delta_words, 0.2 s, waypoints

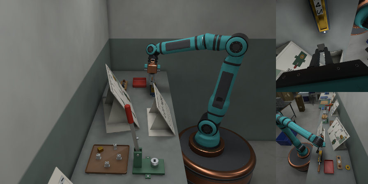R 90 677 1498, -7 92 -38, 100 4 -7, 16. Base. Camera 795, 0 45 89, 100 1 0

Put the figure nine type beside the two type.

R right 16 down 34 away 30 tipnear 5 ccw 1 tipright 2 close 6 B500500500
